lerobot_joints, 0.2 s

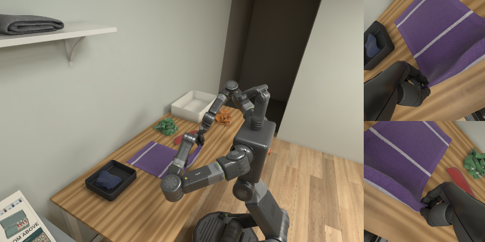R joints 118 35 -122 129 82 -64 93, 332 -111 152, -39 0 -92, 92 0 -39, 0, tips 16 50 121, 22 60 127, 5 48 122, -13 49 122, -28 51 109. L joints 68 47 -67 131 67 -102 77, 331 149 152, -39 0 -92, -92 0 39, 0, tips 17 -45 122, 21 -61 126, 3 -58 125, -13 -53 121, -28 -55 109. Torso joints 308. Base. Camera -97 1042 1052, 40 -77 -50, -87 -49 5
{"right_j1.pos": 117.8, "right_j2.pos": 35.2, "right_j3.pos": -122.2, "right_j4.pos": 128.8, "right_j5.pos": 81.7, "right_j6.pos": -64.2, "right_j7.pos": 93.0, "right_grip.pos": 0, "right_thumb_x.pos": 15.7, "right_thumb_y.pos": 50.1, "right_thumb_z.pos": 120.7, "right_index_x.pos": 22.4, "right_index_y.pos": 59.6, "right_index_z.pos": 126.7, "right_middle_x.pos": 5.0, "right_middle_y.pos": 47.7, "right_middle_z.pos": 121.7, "right_ring_x.pos": -12.6, "right_ring_y.pos": 49.3, "right_ring_z.pos": 121.8, "right_little_x.pos": -28.0, "right_little_y.pos": 51.4, "right_little_z.pos": 109.4, "left_j1.pos": 68.0, "left_j2.pos": 46.7, "left_j3.pos": -66.7, "left_j4.pos": 131.0, "left_j5.pos": 67.3, "left_j6.pos": -101.7, "left_j7.pos": 76.7, "left_grip.pos": 0, "left_thumb_x.pos": 16.9, "left_thumb_y.pos": -45.2, "left_thumb_z.pos": 122.4, "left_index_x.pos": 20.6, "left_index_y.pos": -61.1, "left_index_z.pos": 126.3, "left_middle_x.pos": 2.9, "left_middle_y.pos": -58.0, "left_middle_z.pos": 125.0, "left_ring_x.pos": -12.9, "left_ring_y.pos": -52.7, "left_ring_z.pos": 121.2, "left_little_x.pos": -28.0, "left_little_y.pos": -54.5, "left_little_z.pos": 109.4, "t1.pos": 308.0, "forward.pos": 0.0, "left.pos": 0.0, "turn_left.pos": 0.0}

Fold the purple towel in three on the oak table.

{"right_j1.pos": 116.0, "right_j2.pos": 34.6, "right_j3.pos": -121.6, "right_j4.pos": 121.2, "right_j5.pos": 84.5, "right_j6.pos": -63.4, "right_j7.pos": 85.7, "right_grip.pos": 0, "right_thumb_x.pos": 20.9, "right_thumb_y.pos": 79.8, "right_thumb_z.pos": 100.9, "right_index_x.pos": 19.1, "right_index_y.pos": 30.8, "right_index_z.pos": 113.3, "right_middle_x.pos": 5.1, "right_middle_y.pos": 44.5, "right_middle_z.pos": 119.9, "right_ring_x.pos": -12.6, "right_ring_y.pos": 49.2, "right_ring_z.pos": 121.8, "right_little_x.pos": -27.9, "right_little_y.pos": 51.4, "right_little_z.pos": 109.4, "left_j1.pos": 68.9, "left_j2.pos": 44.5, "left_j3.pos": -66.8, "left_j4.pos": 122.9, "left_j5.pos": 67.0, "left_j6.pos": -100.4, "left_j7.pos": 71.0, "left_grip.pos": 0, "left_thumb_x.pos": 20.9, "left_thumb_y.pos": -80.3, "left_thumb_z.pos": 100.0, "left_index_x.pos": 19.7, "left_index_y.pos": -34.4, "left_index_z.pos": 114.3, "left_middle_x.pos": 4.4, "left_middle_y.pos": -47.1, "left_middle_z.pos": 119.7, "left_ring_x.pos": -12.9, "left_ring_y.pos": -53.1, "left_ring_z.pos": 121.2, "left_little_x.pos": -28.0, "left_little_y.pos": -54.5, "left_little_z.pos": 109.4, "t1.pos": 308.1, "forward.pos": 0.0, "left.pos": 0.3, "turn_left.pos": 0.0}
